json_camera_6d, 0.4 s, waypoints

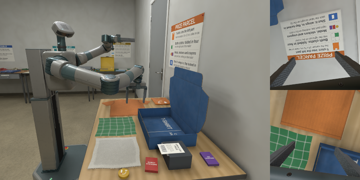R 3 92 1196, -9 93 35, 97 0 25, 128. L -14 -456 1362, 100 6 -3, 4 -26 97, 128. Base. Camera 1302, 1 -97 -26
{"right": {"position": [0.003, 0.092, 1.196], "rotation": [-0.233, -0.362, 0.903, 0.968, -0.001, 0.249], "gripper": 0.128}, "left": {"position": [-0.014, -0.456, 1.362], "rotation": [-0.046, 0.965, 0.259, 0.041, -0.257, 0.965], "gripper": 0.128}, "base": [0.000, 0.000, 0.000]}

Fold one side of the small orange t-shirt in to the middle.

{"right": {"position": [0.015, 0.071, 1.241], "rotation": [-0.137, -0.261, 0.955, 0.990, -0.021, 0.136], "gripper": 0.128}, "left": {"position": [-0.014, -0.456, 1.363], "rotation": [-0.046, 0.964, 0.260, 0.042, -0.258, 0.965], "gripper": 0.128}, "base": [0.000, 0.000, 0.000]}
